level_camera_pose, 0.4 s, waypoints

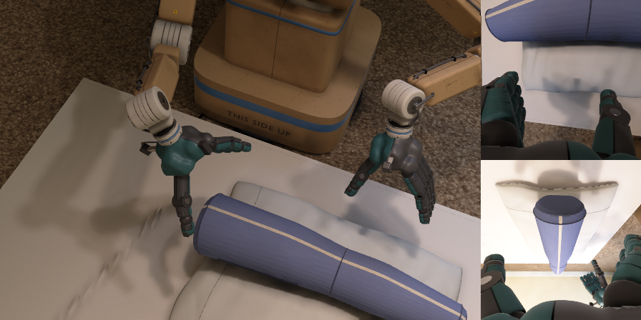R -5 1286 804, 52 83 -21, 38 -1 92, 156, tips 0 -122 162, 43 122 165, 14 122 165, -14 122 165, -43 122 165. L 428 1354 837, 5 92 -40, -91 21 36, 156, tips 0 97 180, 43 -93 183, 14 -93 183, -14 -93 183, -43 -93 183. Camera 1673, 4 82 57, 100 -5 0
R499822451552583479538499592156t500500500i500500500m500500500r500500500l500500500 L607839459505592460409521536156t500500500i500500500m500500500r500500500l500500500

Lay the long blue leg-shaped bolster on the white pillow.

done
